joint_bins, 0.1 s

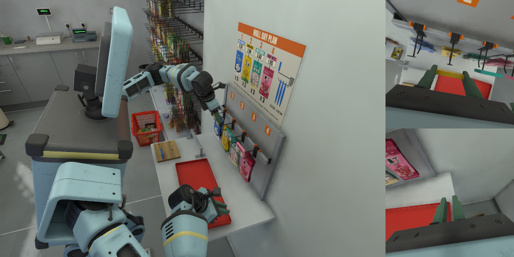R joints 78 62 -79 142 19 -82 -98, 449 -236 971, 76 0 -64, 0 -100 1, 14. L joints 123 33 -89 98 83 -87 -115, 562 146 1124, 38 0 -92, 1 -100 0, 59. Torso joints 462. Base. Camera 207 -622 1674, 24 77 -59, 96 -29 0

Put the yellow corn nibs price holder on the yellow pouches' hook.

128 128 128 128 128 128 128 33 128 127 128 127 127 129 128 115 128 128 128 128
